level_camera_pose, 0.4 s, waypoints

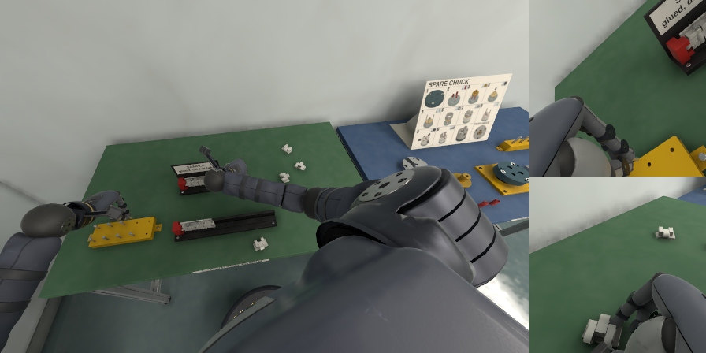R -137 634 508, -34 81 48, 81 -1 58, 12, tips 15 25 125, 16 62 126, 6 44 74, -10 40 66, -22 39 59. L -439 559 265, -5 100 1, 16 2 -99, 0, tips 16 -38 125, 24 -46 124, 7 -53 126, -10 -41 59, -21 -41 53. Base. Head -39 54. Camera 650, 0 81 59, 100 0 0
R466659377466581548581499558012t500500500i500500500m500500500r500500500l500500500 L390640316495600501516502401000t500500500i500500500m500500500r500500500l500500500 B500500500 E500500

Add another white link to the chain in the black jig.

R466658377466581548581499558000t501509498i501493498m500500495r500500495l501500497 Lt500493498i501498501m499506497 E501500
